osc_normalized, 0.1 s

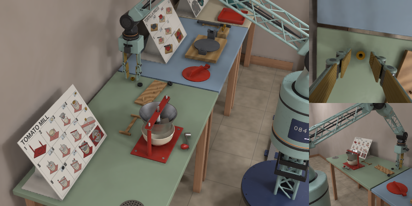R -25 -953 37, 0 0 -100, -2 100 0, 52. Base. Camera 1757 -106 1270, -75 -30 -59, -37 93 0

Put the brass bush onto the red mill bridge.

[0.000, 0.000, -0.002, 0.000, 0.000, 0.000, 0.41, 0.000, 0.000, 0.000]
